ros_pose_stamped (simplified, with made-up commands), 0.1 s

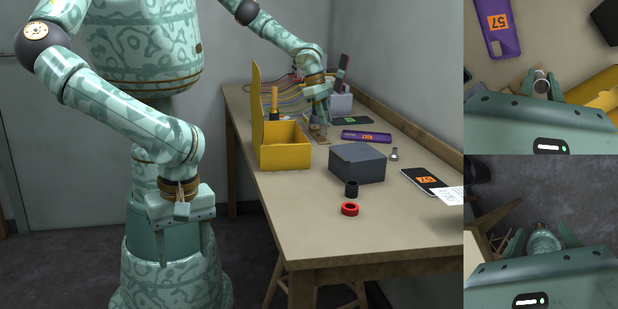R 245 -559 893, 0 -2 -100, -84 -55 1, 66. L 506 202 900, 30 -16 -94, -49 -87 -1, 24. Base. Camera 453 -1152 1346, -18 90 -39, 98 18 -3
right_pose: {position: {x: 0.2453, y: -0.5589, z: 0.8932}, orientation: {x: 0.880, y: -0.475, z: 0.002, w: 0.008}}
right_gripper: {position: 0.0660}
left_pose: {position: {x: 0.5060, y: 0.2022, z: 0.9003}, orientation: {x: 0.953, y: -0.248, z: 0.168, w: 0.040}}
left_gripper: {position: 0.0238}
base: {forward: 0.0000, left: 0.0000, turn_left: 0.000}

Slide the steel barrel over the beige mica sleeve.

right_pose: {position: {x: 0.2449, y: -0.5587, z: 0.8935}, orientation: {x: 0.880, y: -0.475, z: 0.002, w: 0.009}}
left_pose: {position: {x: 0.4879, y: 0.2071, z: 0.9421}, orientation: {x: 0.945, y: -0.277, z: 0.165, w: 0.048}}
left_gripper: {position: 0.0179}
base: {forward: 0.0001, left: 0.0000, turn_left: 0.000}
